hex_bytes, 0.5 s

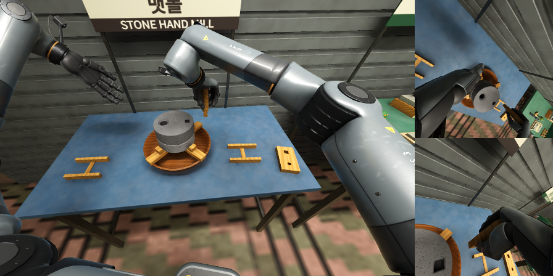R -9 326 511, 5 100 5, 58 -7 81, 16, tips 17 31 123, 25 65 124, 6 62 125, -14 59 121. L -307 222 517, 98 20 -1, 19 -94 -29, 26, tips 58 -103 74, 33 -139 102, 6 -153 101, -22 -144 97. Base. Camera 1376, 0 71 70, 100 0 0

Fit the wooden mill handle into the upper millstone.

A0F4FF72C81A80B79CFC28118037F68008008008007FA7F4800800800800800800800800800BBB800800800800819819800800800800800800800800800
